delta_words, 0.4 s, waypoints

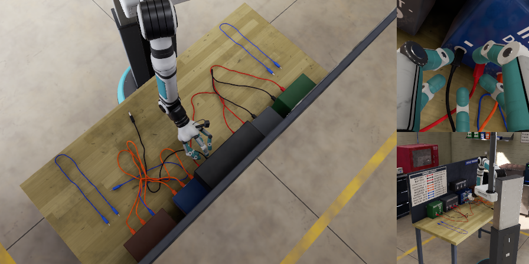R 65 1265 324, 53 58 -62, -84 25 -49, 46, tips 0 -31 147, 30 -10 146, 18 25 147, -19 26 147, -30 -10 147. Base. Camera 1351, 4 95 31, 100 -4 0

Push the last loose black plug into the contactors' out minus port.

R left 9 up 16 away 9 tipaway 0 close 1t500500500i499500500m500500500r500500500l500500500 B500500500
